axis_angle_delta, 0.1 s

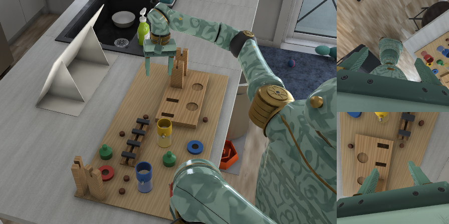R 213 -669 1118, 11 14 -98, 97 -24 8, 70. L 435 49 1298, 0 0 -100, 0 -100 0, 110. Base. Camera 599 312 1983, -28 -64 -71, -92 40 0

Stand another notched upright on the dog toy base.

right position: 4.8 3.2 0.0; rotation: -0.31 -0.08 0.95 10.0
left position: 0.0 0.0 0.0
base: 0.0 0.0 0.0
